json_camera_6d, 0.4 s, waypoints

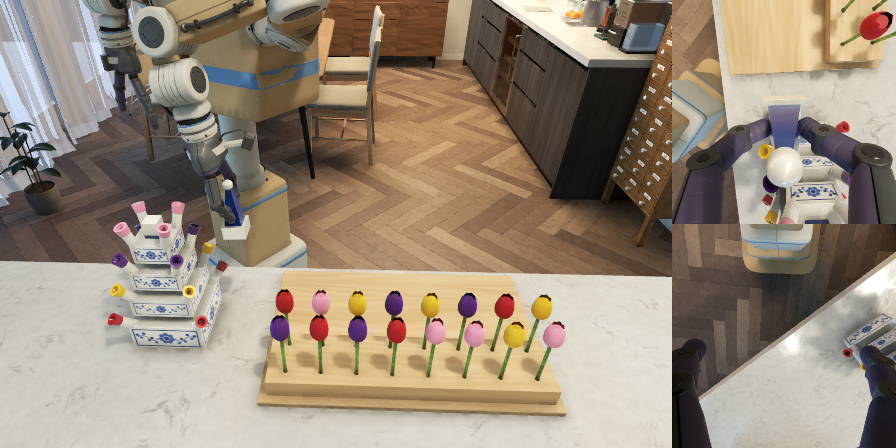R -439 -244 1004, 0 82 58, 73 39 -56, 126, tips 0 -74 146, 0 74 147. L -189 -26 824, 21 81 55, -5 57 -82, 20, tips 0 19 146, 0 -17 147. Base. Camera 714, 0 -82 -57
{"right": {"position": [-0.439, -0.244, 1.004], "rotation": [0.687, -0.421, 0.592, 0.726, 0.394, -0.563], "gripper": 0.126, "thumb": [0.000, -0.074, 0.146], "index": [0.000, 0.074, 0.147]}, "left": {"position": [-0.189, -0.026, 0.824], "rotation": [0.975, -0.150, -0.161, -0.048, 0.570, -0.820], "gripper": 0.020, "thumb": [0.000, 0.019, 0.146], "index": [0.000, -0.017, 0.147]}, "base": [0.000, 0.000, 0.000]}

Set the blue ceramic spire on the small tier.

{"right": {"position": [-0.439, -0.244, 1.004], "rotation": [0.687, -0.419, 0.594, 0.727, 0.393, -0.563], "gripper": 0.126, "thumb": [0.000, -0.074, 0.146], "index": [0.000, 0.074, 0.147]}, "left": {"position": [-0.276, -0.079, 0.757], "rotation": [0.980, -0.132, -0.148, -0.046, 0.573, -0.818], "gripper": 0.005, "thumb": [0.000, 0.006, 0.141], "index": [0.000, 0.003, 0.139]}, "base": [0.000, 0.000, 0.000]}
